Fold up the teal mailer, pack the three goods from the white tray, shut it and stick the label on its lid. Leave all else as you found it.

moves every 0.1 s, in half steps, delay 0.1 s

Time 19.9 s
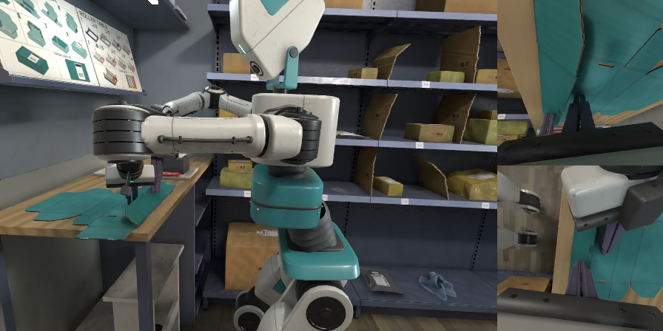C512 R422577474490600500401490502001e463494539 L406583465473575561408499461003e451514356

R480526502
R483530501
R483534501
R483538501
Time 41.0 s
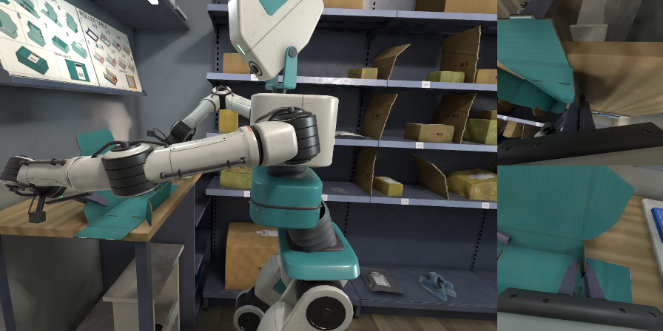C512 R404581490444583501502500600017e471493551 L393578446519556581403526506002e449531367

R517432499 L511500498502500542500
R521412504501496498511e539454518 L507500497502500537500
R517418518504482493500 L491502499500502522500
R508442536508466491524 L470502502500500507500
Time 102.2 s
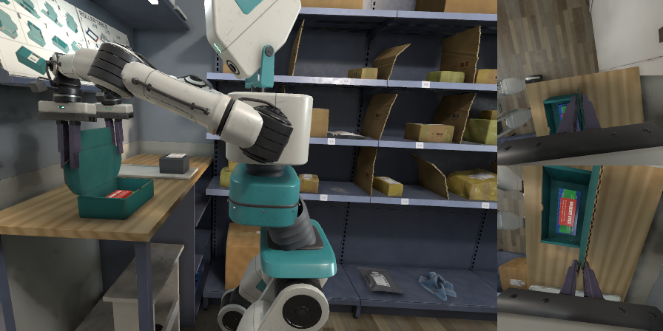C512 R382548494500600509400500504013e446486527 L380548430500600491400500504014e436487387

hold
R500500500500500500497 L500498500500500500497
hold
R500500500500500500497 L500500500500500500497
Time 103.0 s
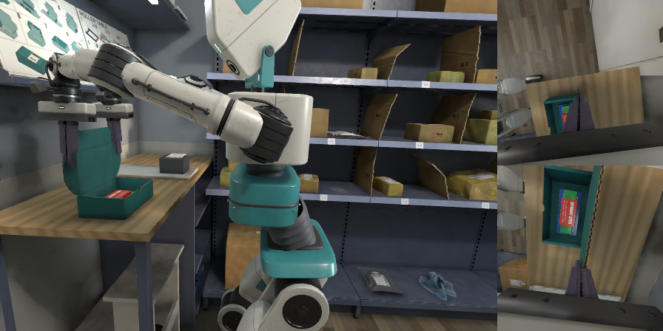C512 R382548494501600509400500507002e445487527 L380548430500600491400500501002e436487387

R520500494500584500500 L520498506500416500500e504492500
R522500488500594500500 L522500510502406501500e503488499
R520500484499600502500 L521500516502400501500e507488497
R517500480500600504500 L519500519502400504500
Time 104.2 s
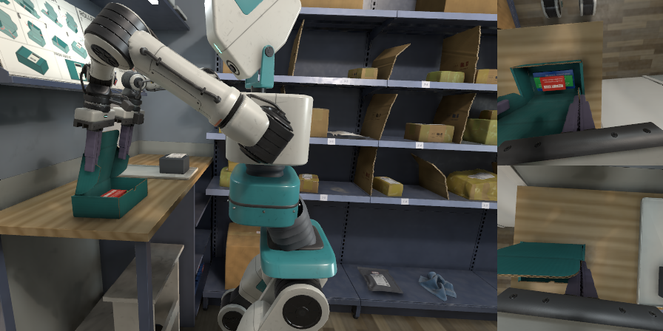C512 R391551485476597500512503599002e456477539 L389551438476597501505502400002e443474376

R516534501503500554500 L515536498502500556500
R513536501503500552500 L514538497502500553500
R509538501504502550500 L509540496503500552500
R505540503502502549500 L507542497501500550500e479520548
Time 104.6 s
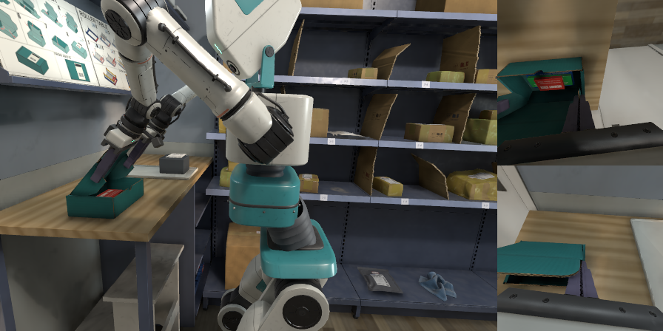C512 R394559485437578502509506599002e464473546 L392558438438578503502505400002e451464375

R503532499501502539500 L504534500503498540500e463544536
R498514499500502519500 L502518501503498521500
hold
R498498499
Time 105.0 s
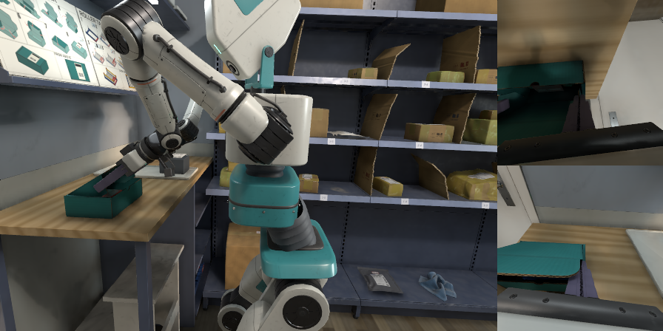C512 R395564485421561502508507599002e458480545 L393564438421561503501507400002e446469383

hold
hold
R498500499500500500512
hold
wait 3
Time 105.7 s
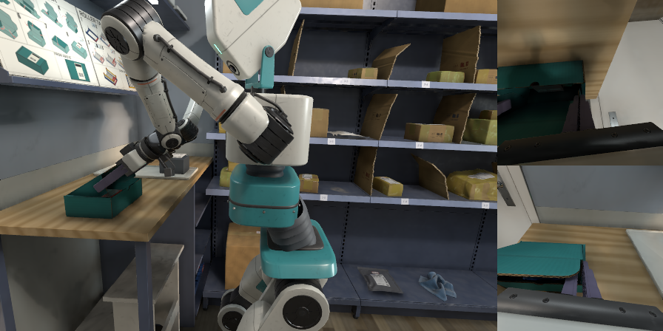C512 R395564485421561502508507599014e458480545 L393564438421561503501507400002e446469383

hold
R515492498499500497500e507500512
R544476497498500492500e521500527
R559470512499500487500e539492544
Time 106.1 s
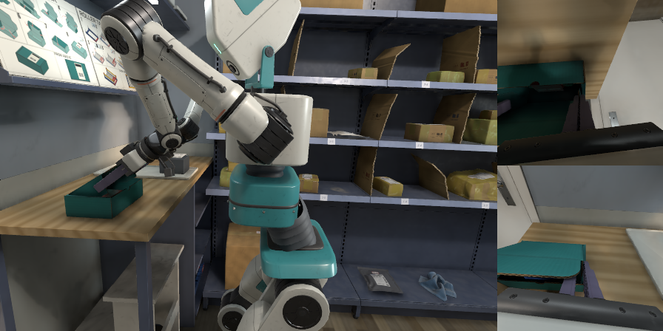C512 R397563485422563502509507599014e458480546 L393564438421561504500507400002e446469383

R545474541499498483500e563504569
R517480558501498479506e569516577
R495482549502496475500e554504549
R475470529503496466518e526490514
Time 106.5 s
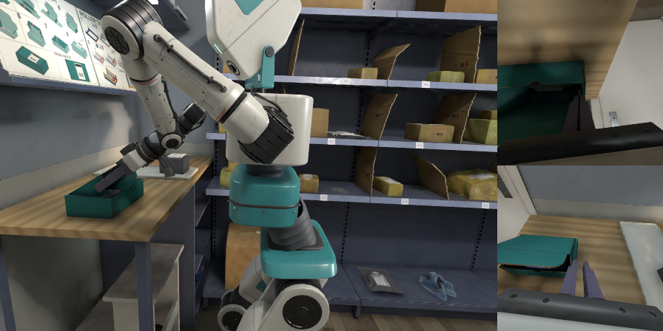C512 R405557494432573501508506599014e470481559 L393564438421561504501507400002e446469383

R458454511505494456500e491486485
R455450481506492454523
R463464439502492463500
R474484407502494475500
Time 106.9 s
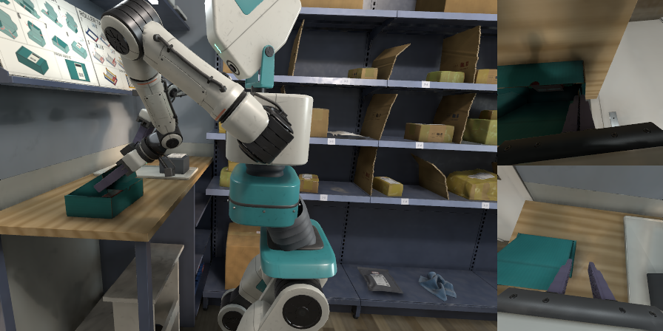C512 R396547493457590501504501600040e469478556 L393564438421561504501507400002e446469383

R483504397501498487500
R487518404500500496500
R492522426e469496437
R496518455 L498502499501500498512
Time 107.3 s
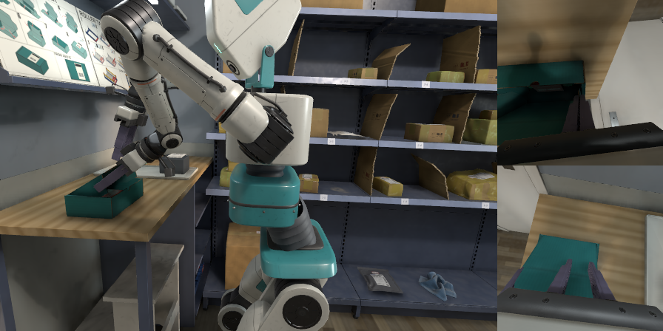C512 R393549471466594501503500600040e455475536 L393564438421561504501507400002e446469383

R497510482
hold
R499500502500498500500
hold
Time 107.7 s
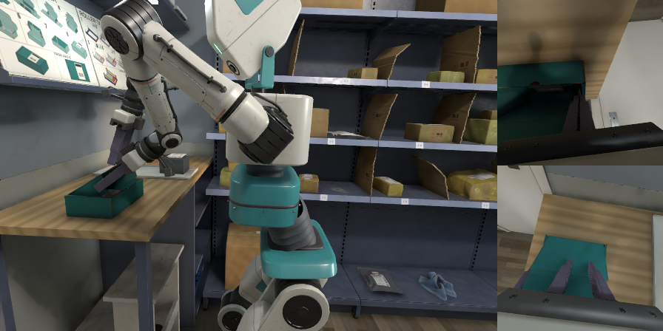C512 R393551467465594501503500600040e453475531 L393564438421562504501507400010e446469382

hold
L514492500501500498500
L546476498500500493500
L556468483499500487500
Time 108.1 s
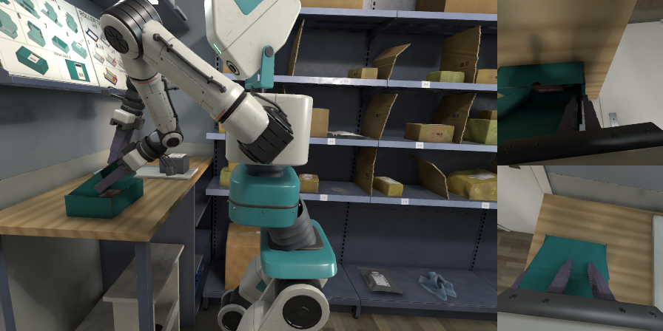C512 R392550467466594501502500600040e453475531 L396563438422563504501507400014e447468382

L539474454499500483500e535466434
R501506498 L510484443502506482507e530486405
R504518498 L481494455505516484500e518518386
R507526500 L463500472506524483531e513536390
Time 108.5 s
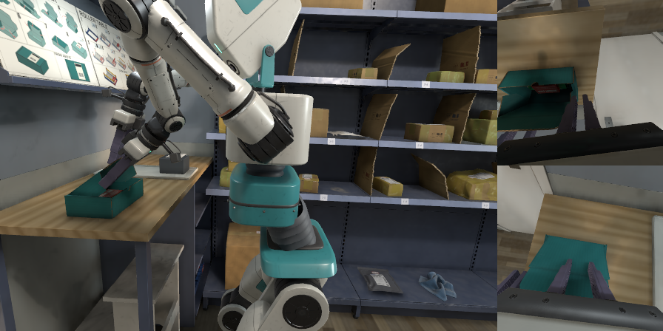C512 R393551467465594501502500600040e453475531 L402558429431572507498508400014e453462368

R509524501499500502500 L454500483506528483500e520526416
R512522500500500504500 L454498487507530481500e522512443
R512522500501500506500 L453494489507532481528e512522451
R509522501501500506500 L450494501509534482500e490550456
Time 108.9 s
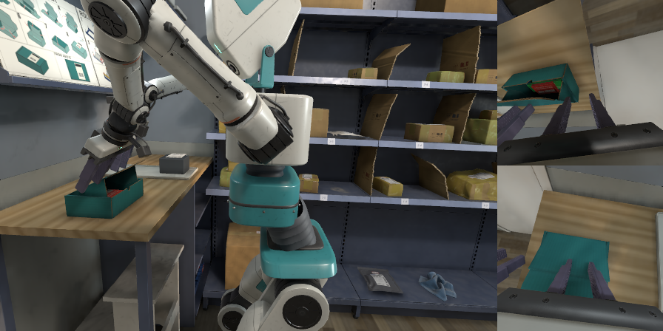C512 R395556467463593500502500600040e453476532 L392557425445580525478516404055e457468349

R507526500501500506500 L450498518509536482500e468576468
R507528500500500507500 L451498528507536481500e455586485
R507528500500500507500 L455502540508536479525e444584514
R506528502500500507500 L458506566511538479500e432574554
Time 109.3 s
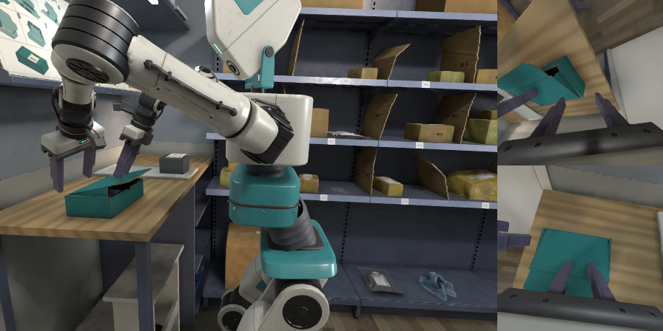C512 R397561467458591501502500600040e453476532 L381556429467584543458527414083e452483342

R504524500500500507500 L464510593511538479500e430562591
R502518501501500506500 L472512610509534482500e437556614
R502510501501500503500 L481512616509526487500e449548624
L488510616505516492500e468536622
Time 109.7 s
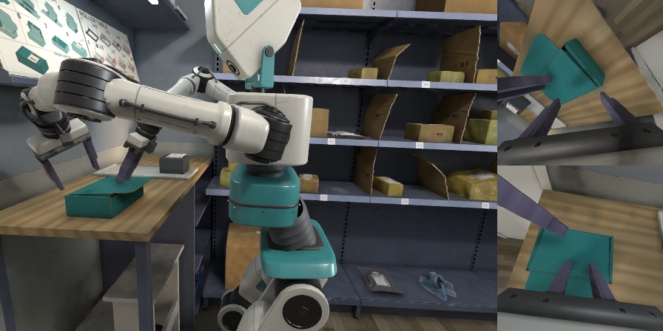C512 R397566467453588501502500600040e452477532 L374559450494583555442542430098e437498361

R500502500 L493508607503508495500e484524611
L494504579503504499500e494510584
R500502500 L496502547502502501500e499508549
L495500518
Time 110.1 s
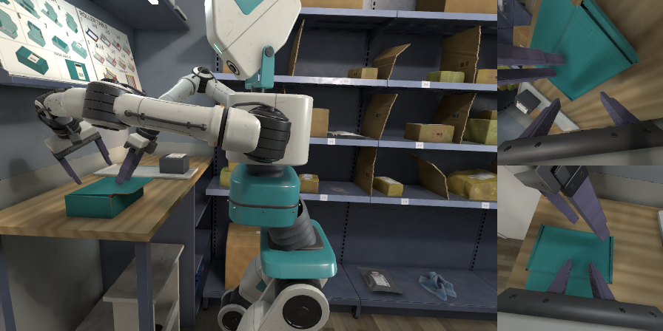C512 R397566467453588501502500600040e452477532 L374561471502582557438546436098e432504385

L498500503
hold
hold
hold
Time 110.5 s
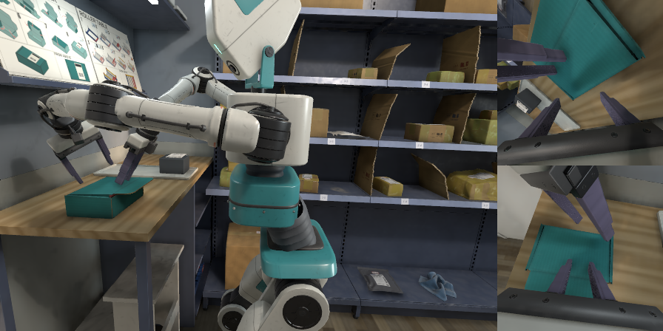C512 R397566467453588501502500600040e452477532 L373561472502582558438546436098e432504388

L501518503488500500500
L503534507476500501500
L505540508471502501500
L506538506476502501500
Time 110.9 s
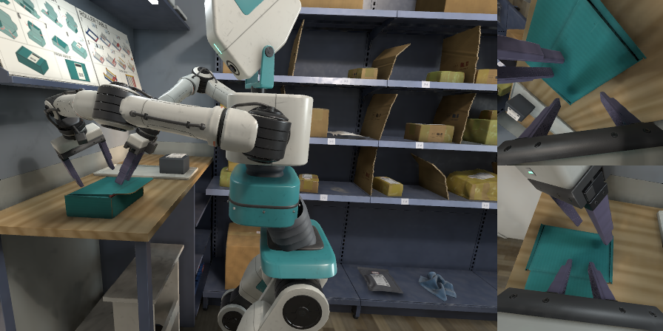C512 R397566467453588501502500600040e452477532 L374565473502588548438538431098e432504393

L512536500486504503500
R504498498499500497500 L515530498498506503500
R523484491500502488500 L509518496
R546470484500504478500 L506508499
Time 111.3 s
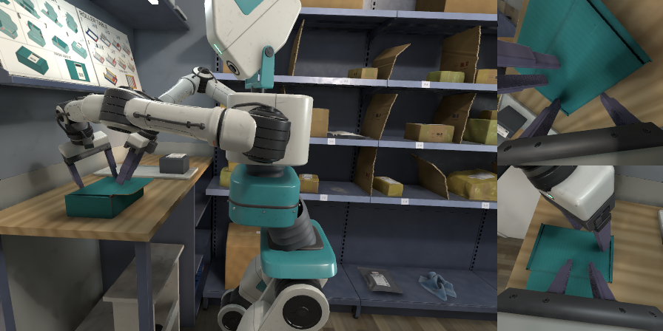C512 R398566467455589501502500600040e452477532 L376572473501591541435532431098e433506398

R575478479499504471500
R591498477499500471500
R572524484500500481500e497498493
R541546495e491506492
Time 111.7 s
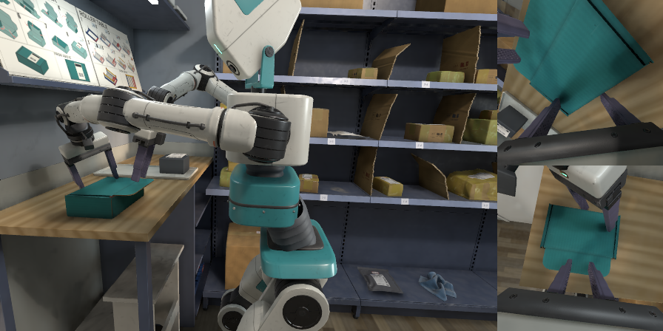C512 R415563462473596501504500600040e453475531 L376572473501591541436533431098e433506397

R514560500e485518493
R503564499e482526491
R500564500e480528490
R502564501e480528490
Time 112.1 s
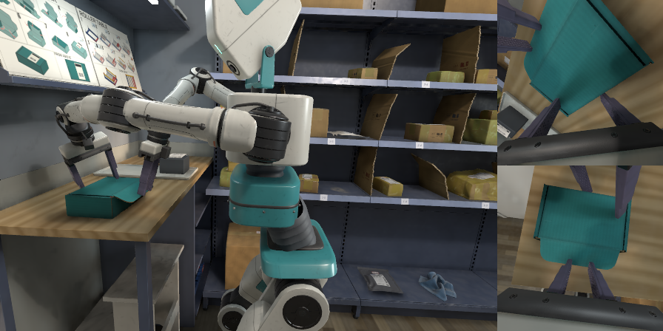C512 R418575462473596501505500600040e450478528 L376572473502591541436533431098e433506397

R494548501
R489528502 L500504500500502500500
R478506500 L499500497512500500500
R475494503 L500496496524498499500
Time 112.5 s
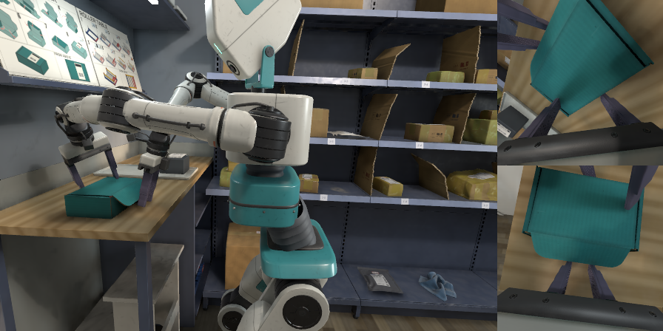C512 R417583462474597502505499600040e447483526 L376572473502590543435534432098e433506397

R474482500 L502490494529496495500e494512432
R471470501 L503490495529496492500e496518443
R470462502499500502500 L504492498529496492500e499522450
R473458502 L504492498528494489500e500530455
